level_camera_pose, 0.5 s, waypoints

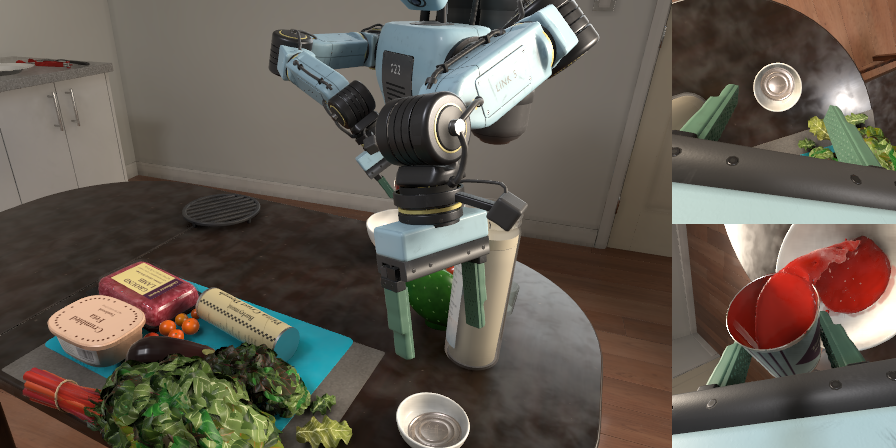R 156 361 918, 60 78 -16, -80 58 -18, 64. L 112 324 425, 13 96 -23, -85 -1 -52, 88. Camera 483, 0 43 90, 100 0 0
R539590479560578484420558482064 L528581356513596477415499448088

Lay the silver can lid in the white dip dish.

R539590480564577495423563491054
